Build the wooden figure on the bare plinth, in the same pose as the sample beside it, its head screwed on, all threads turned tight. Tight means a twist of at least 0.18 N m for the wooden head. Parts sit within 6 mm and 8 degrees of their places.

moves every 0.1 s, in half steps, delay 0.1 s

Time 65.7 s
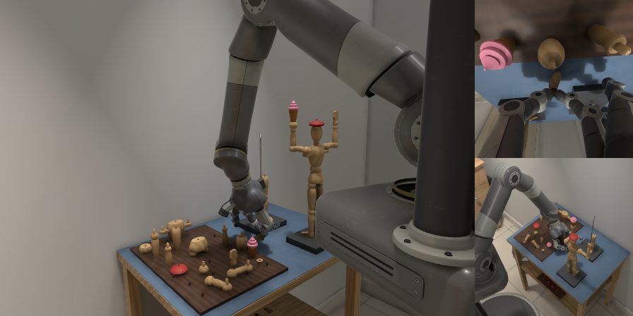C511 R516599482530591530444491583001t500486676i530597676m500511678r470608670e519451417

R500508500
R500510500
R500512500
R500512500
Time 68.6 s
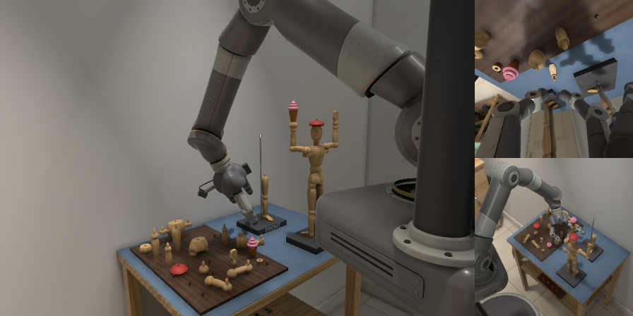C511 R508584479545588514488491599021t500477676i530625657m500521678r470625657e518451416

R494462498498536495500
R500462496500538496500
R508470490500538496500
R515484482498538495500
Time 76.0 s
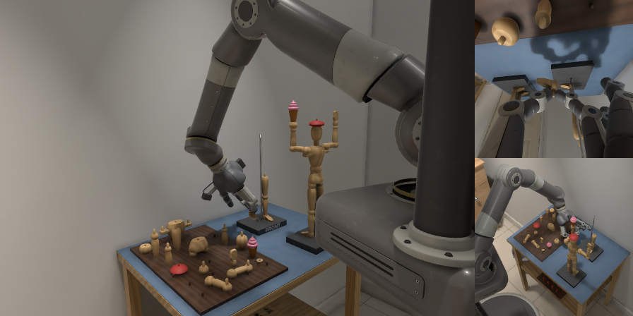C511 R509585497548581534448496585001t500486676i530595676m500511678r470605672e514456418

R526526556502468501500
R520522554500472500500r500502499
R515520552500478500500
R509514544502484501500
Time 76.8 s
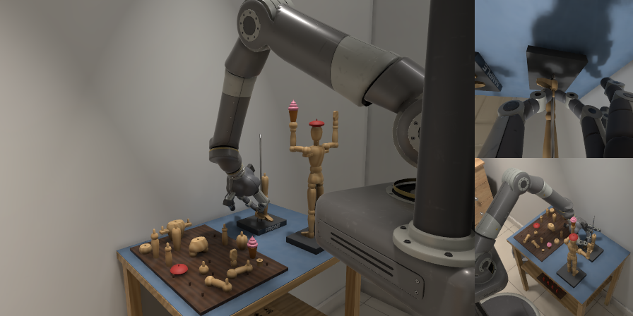C511 R514592516536581547425495566001t500486676i530595676m500511678r470606671e517461426

Ri500505498r500504497
Rt500504499i500506498r500505497
Ri500505498m500492497
R500500500
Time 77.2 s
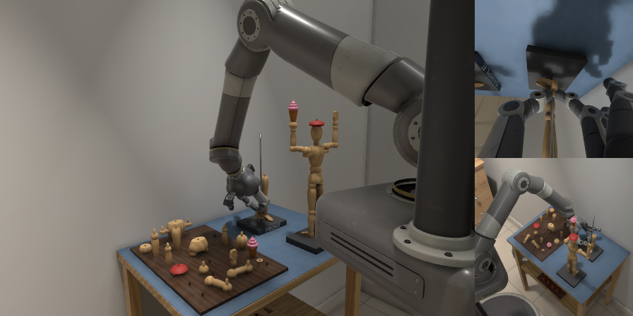C511 R514592516536581547424495565002t500485676i530600674m500511679r470608670e517461426

R500502500500496500500
R500502500498492499500
R500502500496490499500e514494509
R502504501496490499500t500505498i500501499
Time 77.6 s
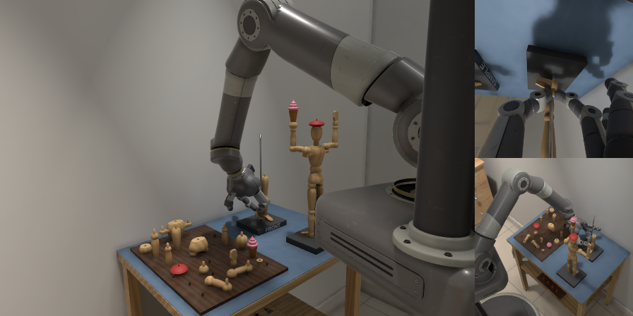C511 R514593516534581548422496562002t500485676i530601673m500511679r470611668e517460426

R504506501
R501508498
R499508497
R500508500
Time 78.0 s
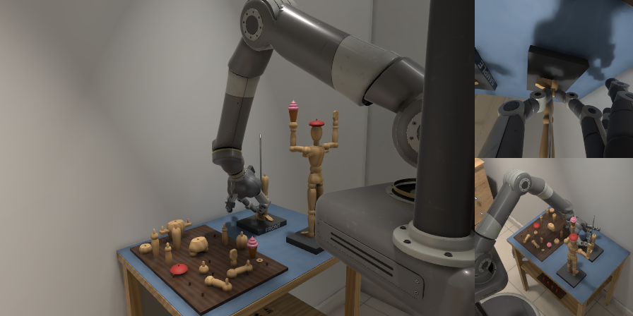C511 R515594516533581548420498560002t500485676i530602673m500511679r470611668e519460427

R499510502
R500512500
R500512500
R502510501
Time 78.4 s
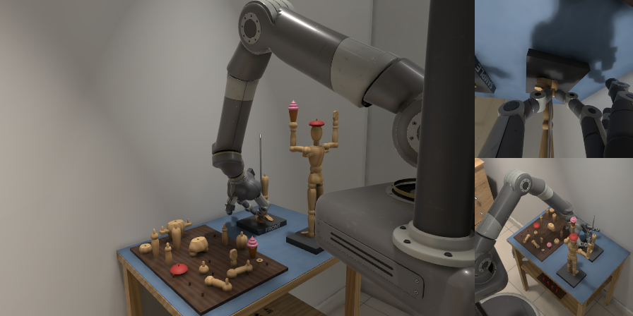C511 R514596516533581548420498560002t500485676i530602673m500511679r470611668e518462428

R502506501
R500502500
hold
hold
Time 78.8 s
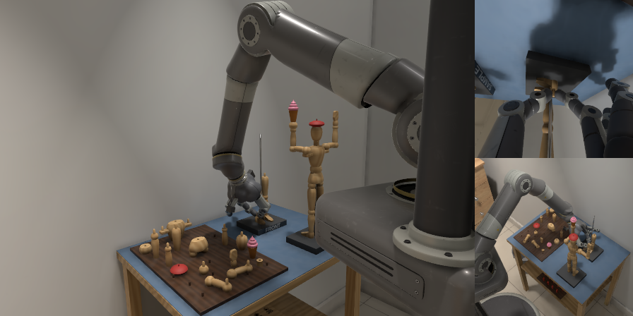C511 R514597516533581548420498560002t500485676i530602673m500511679r470611668e517463428

Rt500504499m500494498
Rt500501499m500498499
Rt500499500m500501500
Rt500498500m500502500
Rt500497500m500503500
Rt500495500m500504500
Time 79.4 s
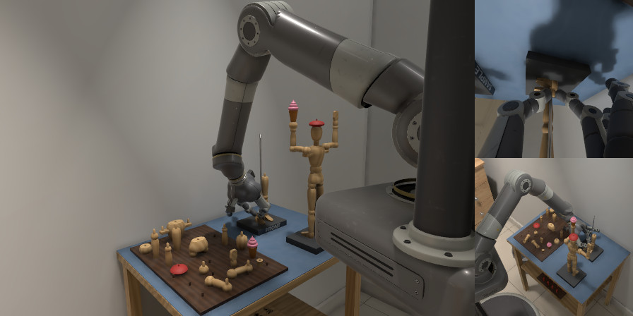C511 R514598516533581548420497560005t500484676i530602672m500513679r470611668e517463428

Rt500488500i500511494m500512500r500507495
Ri500515491m500513500r500509493
Rt500491500i500516489
Ri500512491r500508493
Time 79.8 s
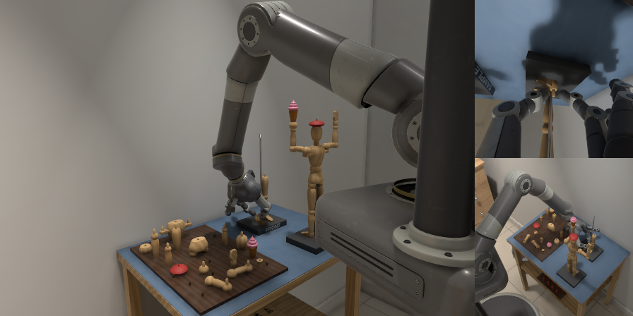C511 R514598516533581548420498560026t500474676i530613666m500524679r470617664e517463428

Ri500509493r500506495
hold
R498500499i500502498m500500499
R488494493i500502498r500501499
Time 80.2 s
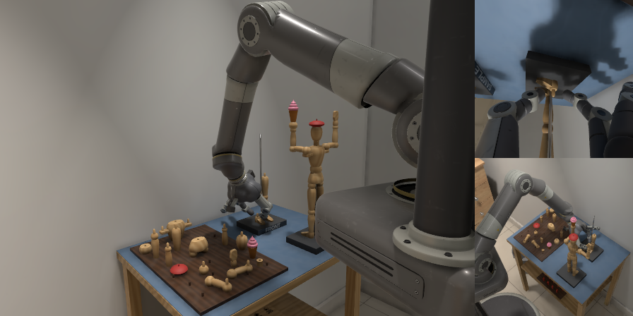C511 R514598516533581548420498560032t500471676i530623659m500527679r470624658e517463428

R474484484
R459470472i500504497
R447460464
R438450454499498502500i500502498
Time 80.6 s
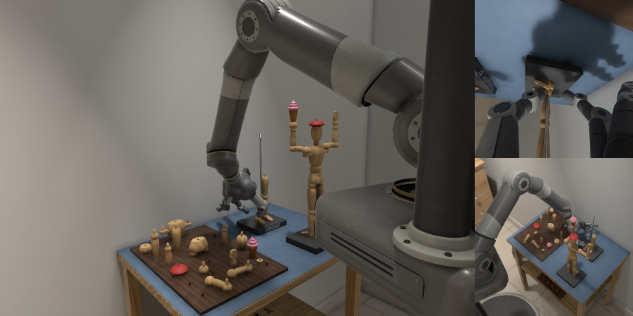C511 R509594513533581548420497560032t500471676i530623659m500527678r470624657e516461425

R436446447497494501500
R434450442497490501500
R429460438497486503500
R425470438494482504500
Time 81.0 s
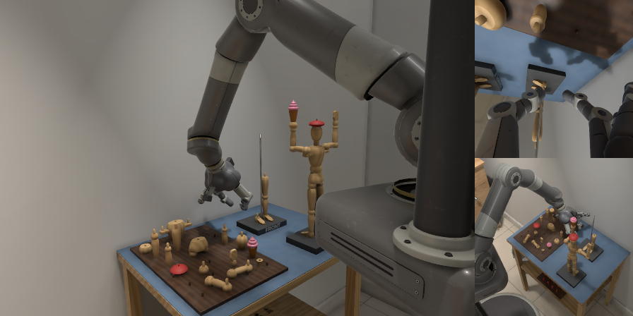C511 R495583501529582549417497556032t500471676i530625657m500527678r470625657e516453416

R423476438492480504500
R422480439494478504500
R420484439494478504500
R420490439492478504500
